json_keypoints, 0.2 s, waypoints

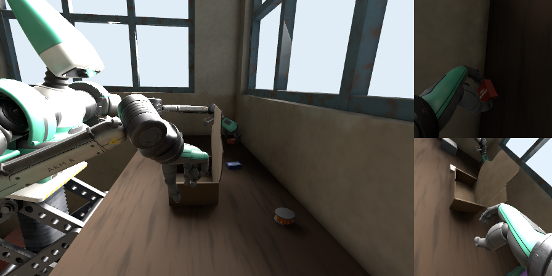R 495 -292 135, 7 15 -99, 50 85 17, 40, tips 15 19 124, 23 74 125, 6 75 125, -10 40 66, -21 39 60. L 766 444 43, 33 34 -88, -71 70 0, 45, tips 15 -16 124, 24 -76 125, 7 -76 125, -10 -40 62, -21 -39 56. Base. Camera 509 -704 360, 8 96 -25, 100 -8 2
{"right": {"points": [486.4, -310.3, 253.3, 480.2, -317.9, 130.0, 510.1, -266.5, 140.1], "thumb": [14.8, 18.9, 124.4], "index": [23.4, 74.1, 125.1], "middle": [6.5, 74.5, 125.5], "ring": [-9.9, 40.5, 66.3], "little": [-21.5, 39.3, 59.8]}, "left": {"points": [726.0, 404.1, 149.3, 742.2, 467.3, 43.4, 788.9, 421.6, 43.4], "thumb": [15.4, -15.5, 124.3], "index": [23.8, -75.9, 125.4], "middle": [6.5, -75.9, 125.2], "ring": [-9.7, -40.1, 62.1], "little": [-21.3, -39.4, 56.4]}, "base": [0.0, 0.0, 0.000]}

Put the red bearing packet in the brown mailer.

{"right": {"points": [486.0, -310.5, 253.4, 479.8, -318.3, 130.0, 509.9, -266.5, 140.2], "thumb": [14.9, 19.0, 124.4], "index": [23.4, 74.2, 125.1], "middle": [5.9, 74.3, 124.9], "ring": [-9.9, 40.8, 66.3], "little": [-21.3, 39.4, 59.8]}, "left": {"points": [726.3, 404.0, 185.1, 747.6, 462.1, 79.1, 784.0, 426.6, 79.2], "thumb": [16.1, -28.9, 122.5], "index": [22.7, -68.2, 124.6], "middle": [6.3, -68.1, 123.4], "ring": [-9.8, -40.2, 59.4], "little": [-20.3, -40.4, 54.7]}, "base": [-0.2, 0.0, 0.000]}
